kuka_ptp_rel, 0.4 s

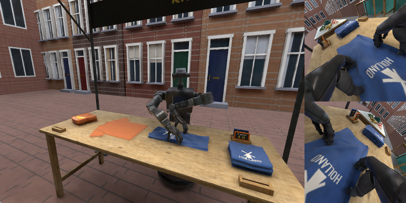R joints 87 1 -67 40 96 -75 -57, 618 53 17, -3 0 -100, 0 100 0, 69, tips 15 5 125, 21 89 125, 4 89 125, -13 89 121, -27 88 110. L joints 111 11 -111 111 75 -104 172, 457 69 21, 22 -5 -97, -35 -94 -3, 69, tips 15 -5 124, 21 -89 125, 4 -89 125, -13 -89 122, -27 -88 110. Torso joints 184. Base. Camera 1588 221 545, -92 -33 -22, -34 94 0

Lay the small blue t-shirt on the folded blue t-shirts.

R: PTP_REL {A1 -0.29, A2 -0.39, A3 0.03, A4 -0.74, A5 -0.13, A6 0.22, A7 -0.53}
R: GRIP(69.5)
R: SET_thumb({thumb_x 0.9, thumb_y -0.7, thumb_z 0.0})
L: PTP_REL {A1 -0.34, A2 -0.04, A3 -0.29, A4 -0.48, A5 -0.44, A6 0.31, A7 -0.26}
L: GRIP(70.3)
L: SET_thumb({thumb_x 0.2, thumb_y 1.2, thumb_z 0.0})
